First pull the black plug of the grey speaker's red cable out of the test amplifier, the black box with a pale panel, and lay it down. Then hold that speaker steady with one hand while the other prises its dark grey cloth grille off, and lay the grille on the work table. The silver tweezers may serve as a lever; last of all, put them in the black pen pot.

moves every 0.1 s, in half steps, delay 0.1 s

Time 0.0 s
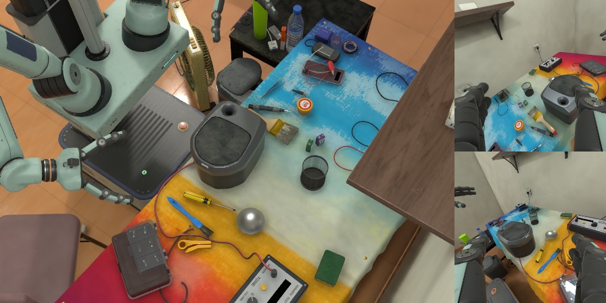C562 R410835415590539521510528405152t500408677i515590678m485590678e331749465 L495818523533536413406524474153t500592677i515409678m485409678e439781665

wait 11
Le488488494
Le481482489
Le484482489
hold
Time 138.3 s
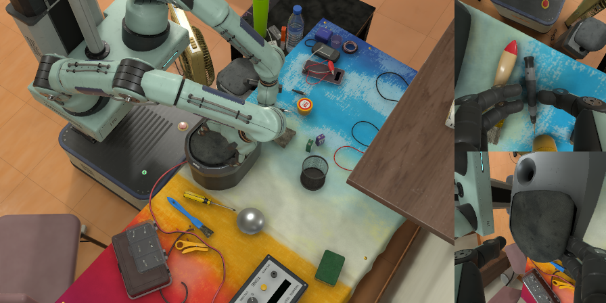C562 R472865448448582523569556454094t500441677i515558678m485556679e425789455 L514913508500600500518500598017t500519655i515481658m485481658e456778522

Ri499500501 L506506501t500507504i500495503m500495503
Ri499499501 L502508503t500509506i500493504m500494504
Ri499499501 Lt500511507i500492505m500492505
Ri499500500 L500502500t500505503i500496502m500496502
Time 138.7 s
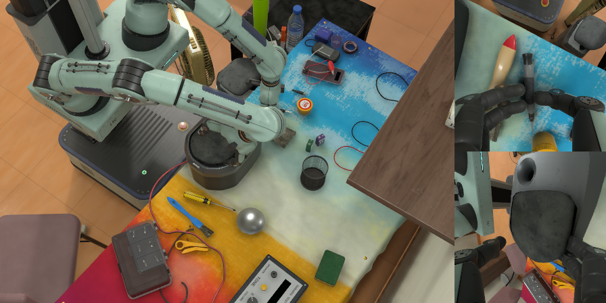C562 R473865448448582524569556454093t500441677i515558678m485556679e425789455 L516914508500600500518500598021t500522658i515479660m485479660e457779522

Ri499500500 Lt500500499i500499500m500499500
Ri499500500 Lt500498499i500501499
Ri499500500m499501500 L500500500m500501499
Ri499500500m499501500 L500502500t500499500
Ri499500500 L500504500
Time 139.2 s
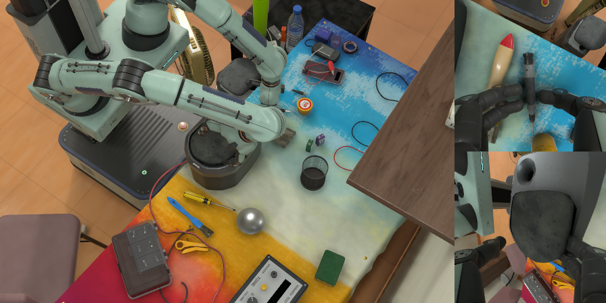C562 R473865448448582524569556454093t500441677i515558678m485556679e425789455 L516914508500600500518500598024t500524659i515477660m485478660e457779521

Ri499500500m499501500 L500506500
Ri499500500 L500508500
R500500500500500500500i499500500 L500498500
Ri499500500 Lm500499501
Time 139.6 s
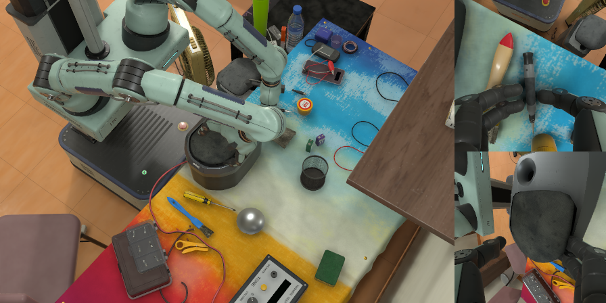C562 R472865448448582524569556454093t500441677i515558678m485556679e425789455 L516914508500600499518501598023t500524659i515478660m485479659e457779522

Ri499500500m499501500
Ri499500500m499501500
Ri499500500
Ri499500500
Ri499500500 L498502501
Ri499500500
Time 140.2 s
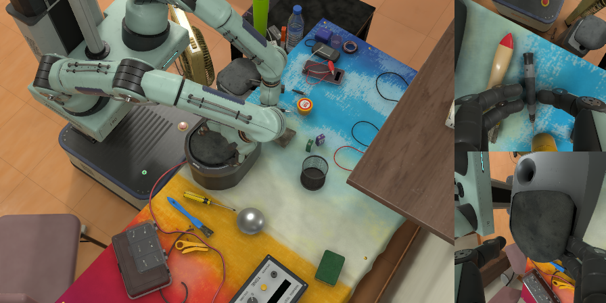C562 R472865448448582524569556454093t500441677i515558678m485556679e425789455 L516914508500600500518500598023t500523659i515478660m485478660e457779521

Ri499500500 L500502500
Ri499500500 L500502500
Ri499500500
Ri499500500
Ri499500500
Ri499500500 Lt500498500i500502500m500502500
Ri499500500 Lt500495500i500505500m500505500
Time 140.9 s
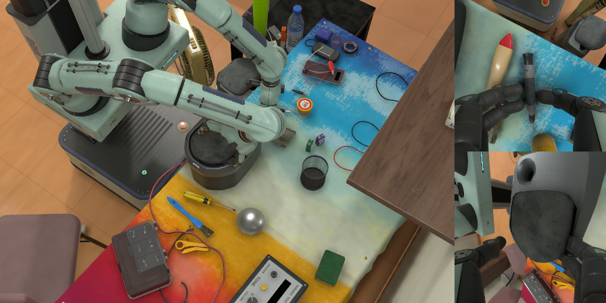C562 R472865448448582524569556454093t500441677i515558678m485556679e425789455 L516914508500600500518500598022t500522659i515478660m485479660e457779522

Ri498500500 Lm500505500
Ri498500500 Lt500496500i500505500m500505500
Ri498500500 Lt500502500i500505500m500502500
Ri498500500 Lt500500499i500501499m500501499
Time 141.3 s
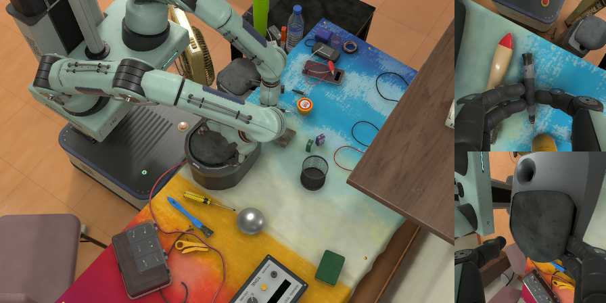C562 R472865448448582524569556454093t500441677i515558678m485556679e425789455 L516914508500600500518500598015t500520659i515483660m485483661e457779521

Ri498500500 Lt500496497i500502498m500503498
Ri498500500 Lt500492496i500504498m500505497
Ri498500500 Lt500492496i500505498m500506497
Ri498500500 Lt500493496i500506497m500507497
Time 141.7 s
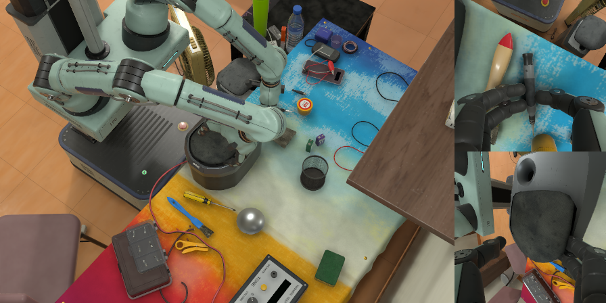C562 R472865448448582524569556454093t500441677i515558678m485556679e425789455 L516914508500600500518500598013t500518658i515483660m485483660e457779521

Ri498500500
Ri498500500 Lt500493497
Ri498500500 Li500506498
Ri498500500
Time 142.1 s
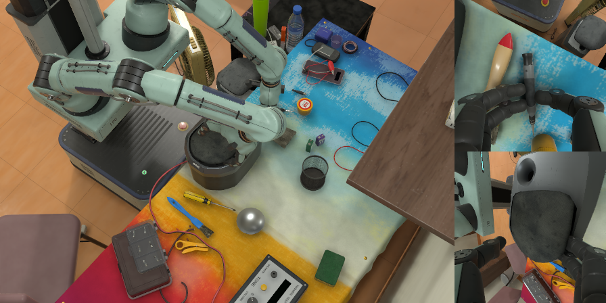C562 R472865448448582524569557454093t500441677i515558678m485556679e425789455 L516914508500600500518500598012t500518658i515484659m485484659e457779521

Ri498500500 L500494500t500489494i500510496m500510496
Ri498500500 L500482500t500484491i500513493m500514493
Ri498501500 L502466499500506500500i500513493
Ri498501500 L502452499500514500500t500484491i500514493m500514493
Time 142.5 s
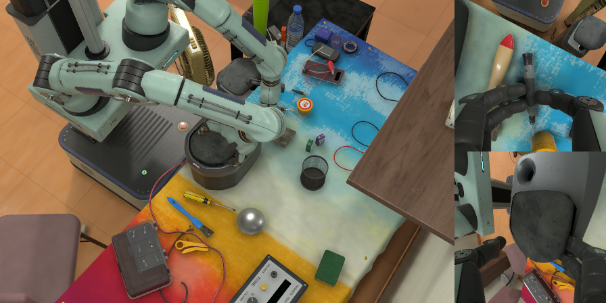C562 R472865448448582524569557454093t500441677i515558678m485556679e425789455 L516911508500600500520500598011t500517658i515484659m485484659e455777522

Ri498500500 L503442498500522500500t500484491
Ri498500500 L506438498501530502500
Ri498500500 L508438497501536502500
Ri498500500 L508438497500540500500
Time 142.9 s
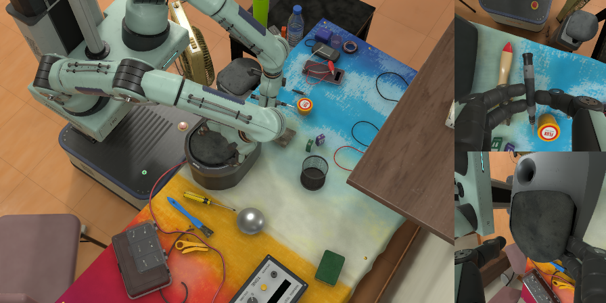C562 R472865448448582524569557454093t500441677i515558678m485556679e425789455 L517898507500600500539500592011t500517658i515484659m485484659e452771527

Ri498501500 L506438498500540500500
Ri498500500 L509440498502538499500e496472534
Ri498500501 L508442494503538500500
Ri498500501 L504448492503538500500
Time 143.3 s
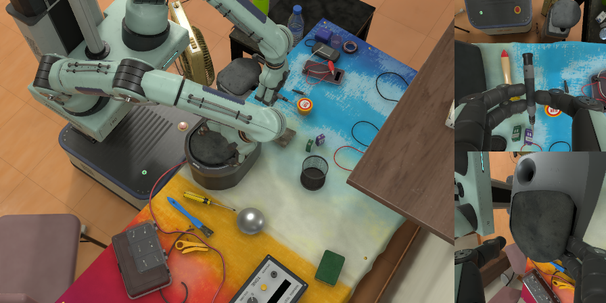C562 R472865448448582524569557454093t500441677i515558678m485556679e425789455 L518886507501600501564499577011t500517658i515484659m485484659e451765534

Ri498500500 L503454490502538499500e482490503
Ri498501500 L501460489503538498500e479494496
Ri498501500 L501466484505538496500e478496491
Ri498501500 L501468482505538496500e476498488
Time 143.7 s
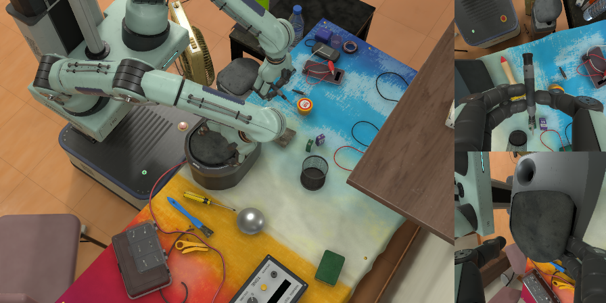C562 R472865448448582524569557454093t500441677i515558678m485556679e425789455 L519877504503600502583496556011t500517658i515484659m485484659e447763535

Ri498501500 L498472481505538496500e476500488
Ri498501500 L499474478505538494500e473502485
Ri498501500 L498478481505538494500e473502485
Ri498501500 L497478480505538494500e477500487
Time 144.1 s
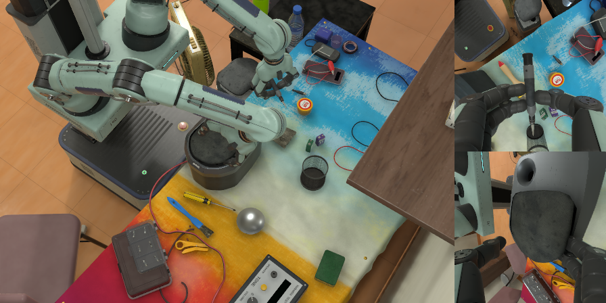C562 R472865448448582524569557454093t500441677i515558678m485556679e425789455 L519871500507600505595492531011t500517658i515484659m485484659e442763532

Ri498500500 L497480477505536494500e472502484
Ri498500500 L496482478505536494500e473502485
Ri498500500 L493484478505538494500e472502486
Ri498501500 L493486478505538494500e468504484
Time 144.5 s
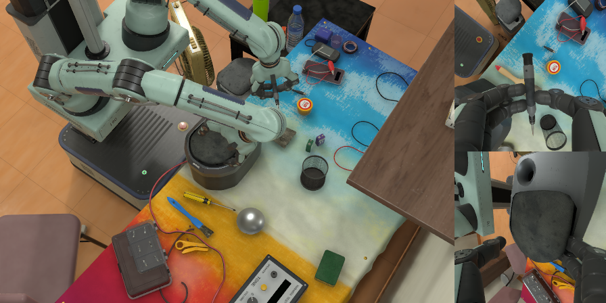C562 R472865448448582524569557454093t500441677i515558678m485556679e425789455 L518867496513599506599487504011t500517658i515484659m485484659e436763529

Ri498501500 L492490476505536491500e467502487
Ri498501500 L489492476504536489500e462502487
Ri498501500 L484496477504536489500e456504486
Ri498501500 L482500473506536488500e450508481
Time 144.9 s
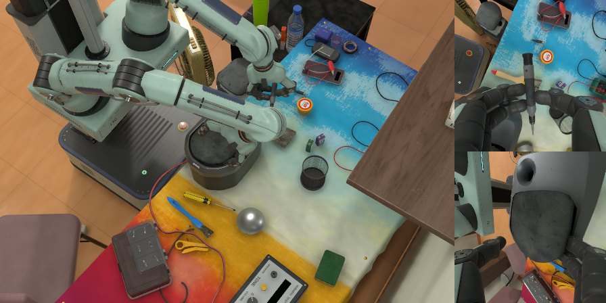C562 R472865448448582524569557454093t500441677i515558678m485556679e425789455 L516866490523597504594479473011t500517658i515484659m485484659e428764526

Ri498501500 L479504473505536486500e448508485
Ri498501500 L475510474503536485500e446504489
Ri498501500 L473514475502534483500e443506488
Ri498500500 L473516475502532483500e446508489
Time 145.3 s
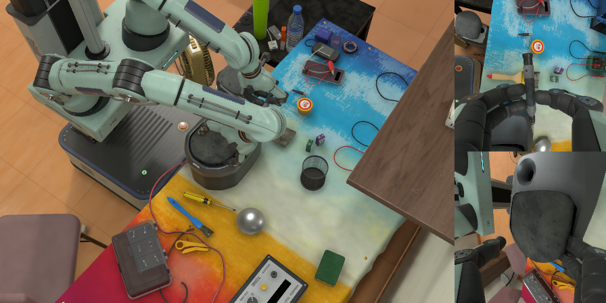C562 R472865448448582524569557454093t500441677i515558678m485556679e425789455 L512868485532595500583471452011t500517658i515484659m485484659e417765523

Ri498500501 L477516480502526486500e458506495
Ri498500500 L482510486501518492500e474500500
Ri498501500 L490506493501510494500
Ri498501500
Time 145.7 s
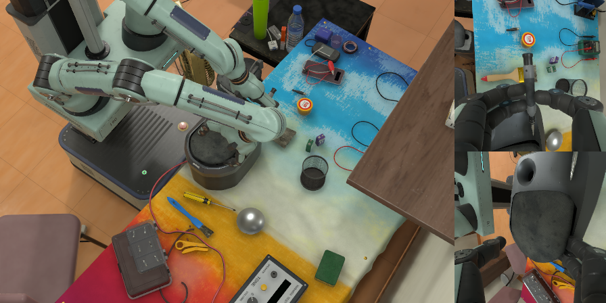C562 R472865448448582524569557454093t500441677i515558678m485556679e425789455 L508870482539592496573466441011t500517658i515484659m485484659e411766522

Ri498501500 L499500498500502500500
Ri498501500 L500500500
Ri498501500
Ri498501500
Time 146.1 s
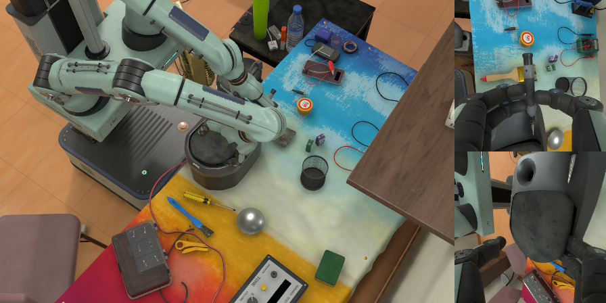C562 R472865448448582524569556454093t500441677i515558678m485556679e425789455 L508870481539592496572466440011t500517658i515484659m485484659e411766522

Ri498501500 L499504498
Ri498501500 L498508497i500515492
Ri498501500 L496508495
Ri498501500
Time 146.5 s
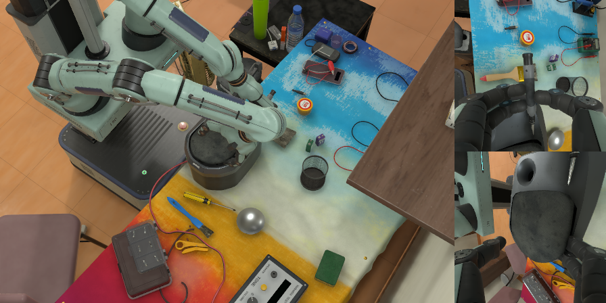C562 R472865448448582524569557454093t500441677i515558678m485556679e425789455 L507872481539592496573466440011t500517658i515484659m485484659e411767522

Ri498501500
Ri498501500 L500500500
Ri498501500 L499502498
Ri498501500 L498506497
Ri498501500 L495506494
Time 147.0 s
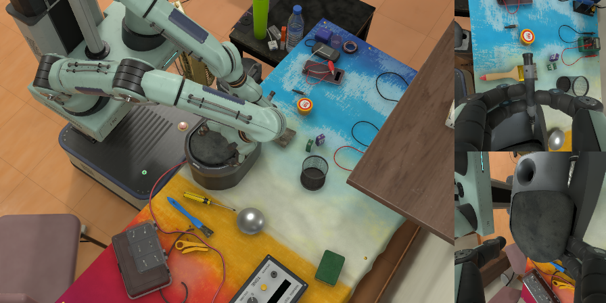C562 R472865448448582524569557454093t500441677i515558678m485556679e425789455 L507872480539592496573466440011t500517658i515484659m485484659e411767521

Ri498501500 L495504491498500501500
Ri498501500 L493502490
Ri498501500 L494502492
Ri498501500 L491502492
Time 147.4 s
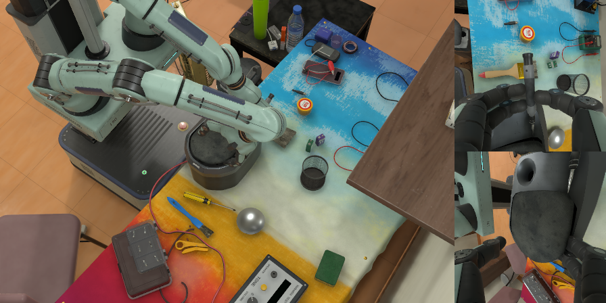C562 R472865448448582524569556454094t500441677i515558678m485556679e425789455 L506873479539592495573466440011t500518658i515484659m485484659e410767521

Ri498501500 L491500489
Ri498501500 L493500490
Ri498501501 L493502490
Ri498501500 L491500492
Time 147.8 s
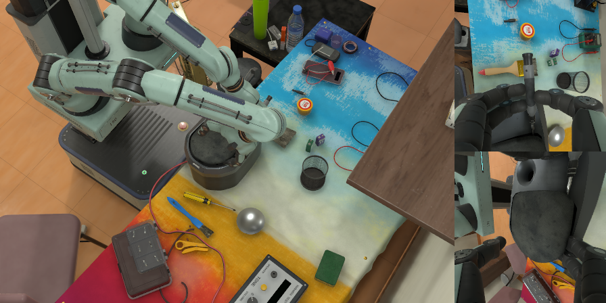C562 R472865448448582524569556454093t500441677i515558678m485556679e425789455 L505873477539592495573466440011t500518658i515484659m485485659e409768520

Ri498501500 L501500502
Ri498501500
Ri498501500
Ri498501500
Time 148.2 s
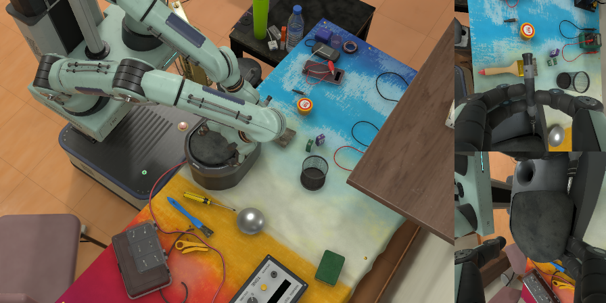C562 R472865448448582524569557454093t500441677i515558678m485556679e425789455 L505873477539592495573466440011t500518658i515484659m485485659e409768520

Ri498501500 L500500500
Ri498501500
Ri498501500 L499498498502500499500
Ri498501500 L496496498504498495500
Ri498501500 L495494496505498494500
Ri498501500 L492494493504498495500
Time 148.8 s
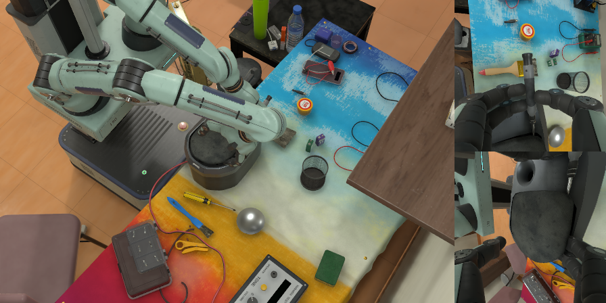C562 R472865448448582524569557454093t500441677i515558678m485556679e425789455 L504873477540591497573466440011t500518658i515484659m485485660e407770519

Ri498501500 L492496493503498498500
Ri498501500 L494496495
Ri498501500 L496494498
Ri498501500 L497494500
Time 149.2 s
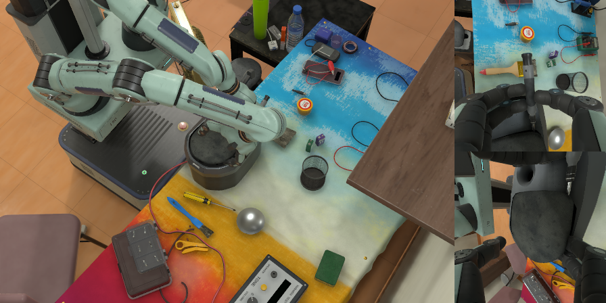C562 R472865448448582524569557454093t500441677i515558678m485556679e425789455 L503872476542591499573466441011t500518658i515484659m485485660e404771517

Ri498501500 L497492500
Ri498501500 L497492500
Ri498502500 L498492501
Ri498502500
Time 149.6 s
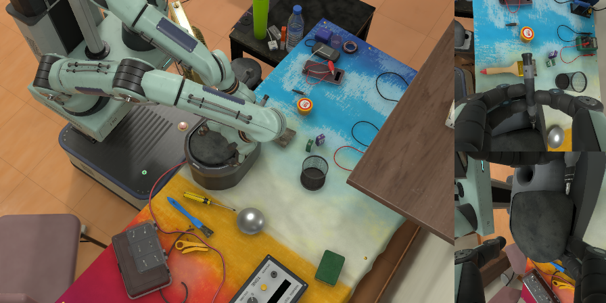C562 R472865448448582524569557454093t500441677i515558678m485556679e425789455 L503870476542591499573466441011t500518658i515484659m485485660e404771518

Ri498502500
Ri498502500
Ri498502500
Ri498502500 Lt500483491i500516491m500515492
Ri498502500 L500500500498502501500t500477485i500521487m500520488
Ri498502500 L500502497495504504500t500476485m500521488
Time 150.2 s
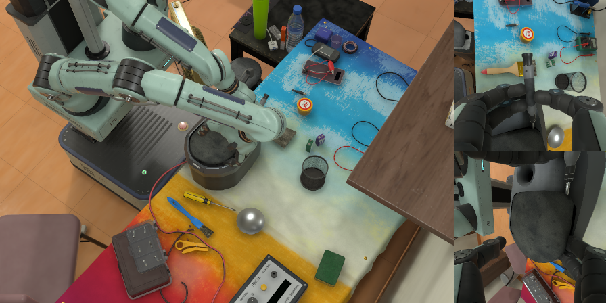C562 R472865448448582524569557454093t500441677i515558678m485556679e425789455 L503870476542591499573466440011t500518658i515485659m485485660e404771518

Ri498502500 L500500497492504506500t500476484i500522487
Ri498502500 L500498497492504506500
Ri498502500 L499498498492504506500
Ri498502500 L499496498492504506500
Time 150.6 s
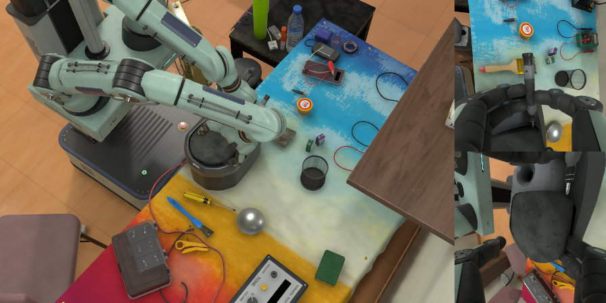C562 R472865448448582524569557454093t500441677i515558678m485556679e425789455 L503870475538592493573466440010t500517658i515485659m485485660e408767521

Ri498502500 L499494498492504506500t500476484m500522486
Ri498502500 L500494497492504506500
Ri498502500 L500494500492504506500
Ri498502500 L500494500494502505500
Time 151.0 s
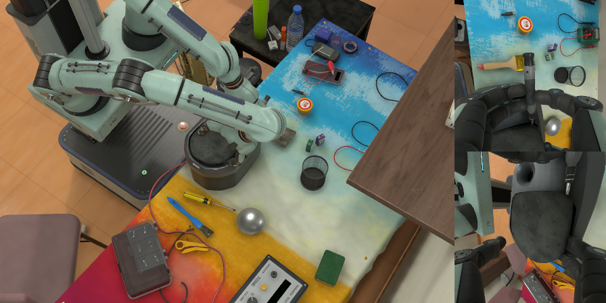C562 R472865448448582524569557454093t500441677i515558678m485556679e425789455 L503870475535593488572466440010t500517658i515486658m485485661e412764525

L500494500i500520489
hold
hold
hold
L502496503t500477485i500519490
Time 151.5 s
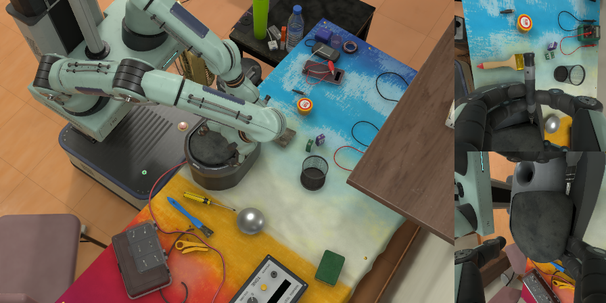C562 R472865448448582524569557454093t500441677i515558678m485556679e425789455 L503870475534593487572465440010t500517658i515486658m485485661e413763525

L507496510t500480487i500516492m500519487
L512494516500500500500t500481489i500515493m500518489
L516490521t500483490i500514494m500516490
L520488525i500513494
